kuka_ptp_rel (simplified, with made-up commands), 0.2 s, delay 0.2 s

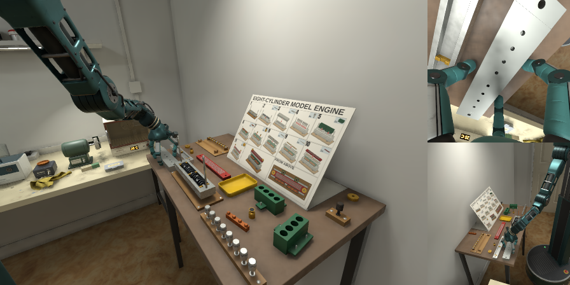R joints -23 27 50 -40 -60 -105, 534 129 21, 0 0 -100, -81 59 0, 85, tips 0 -51 152, 44 25 153, -44 25 153. Torso joints 821. Base. Camera -116 -415 395, 85 38 -37, 38 -92 -7

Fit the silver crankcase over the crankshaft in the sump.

GRIP(56.9)
SET_thumb({thumb_x 0.0, thumb_y -0.3, thumb_z 0.1})
SET_index({index_x -5.0, index_y -3.0, index_z 0.1})
SET_middle({middle_x 4.0, middle_y -2.0, middle_z 0.1})
